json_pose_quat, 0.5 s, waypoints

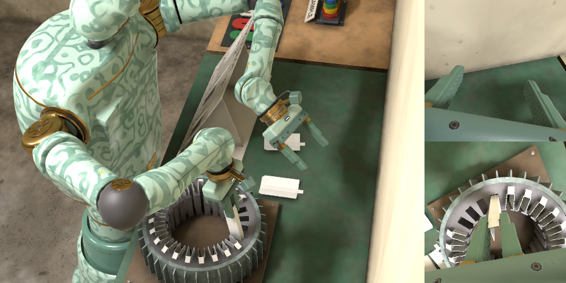R 431 -125 190, 17 -2 -99, -12 -99 0, 14. L 570 66 236, 80 -22 -56, -29 -96 -4, 82. Base. Camera 824 -1024 1448, -30 63 -72, 93 37 -6
{"right": {"position": [0.431, -0.125, 0.190], "rotation": [0.004, 0.994, -0.062, 0.086], "gripper": 0.014}, "left": {"position": [0.570, 0.066, 0.236], "rotation": [0.050, 0.873, -0.140, 0.464], "gripper": 0.082}, "base": [0.000, 0.000, 0.000]}

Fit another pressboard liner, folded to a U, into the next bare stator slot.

{"right": {"position": [0.448, -0.127, 0.184], "rotation": [-0.001, 0.998, -0.063, 0.002], "gripper": 0.011}}
